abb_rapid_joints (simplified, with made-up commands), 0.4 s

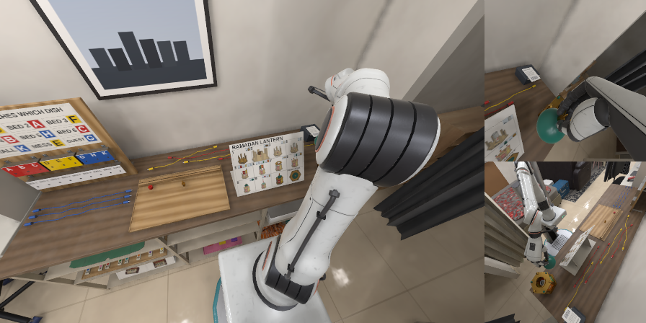R joints 39 8 100 -41 49 34, 510 -432 1117, 0 -1 -100, 34 -94 1, 5, tips 21 50 176, 34 79 178, 9 74 177, -15 61 79, -31 60 72. Torso joints 531. Base. Head -15 48. Camera 17 135 1596, 65 -17 -74, -26 -97 0
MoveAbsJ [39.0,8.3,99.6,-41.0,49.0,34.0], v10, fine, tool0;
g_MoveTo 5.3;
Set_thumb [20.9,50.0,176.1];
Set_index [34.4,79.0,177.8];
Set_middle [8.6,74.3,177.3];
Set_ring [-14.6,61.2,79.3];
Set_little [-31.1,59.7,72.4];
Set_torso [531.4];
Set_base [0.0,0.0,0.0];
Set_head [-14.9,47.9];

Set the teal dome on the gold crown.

MoveAbsJ [48.7,20.4,90.1,-34.0,40.2,26.2], v400, fine, tool0;
g_MoveTo 0.0;
Set_thumb [21.8,68.0,170.2];
Set_index [31.2,66.3,172.9];
Set_middle [8.3,68.7,174.5];
Set_ring [-15.0,61.7,78.8];
Set_little [-30.2,58.9,72.4];
Set_head [-15.0,47.9];
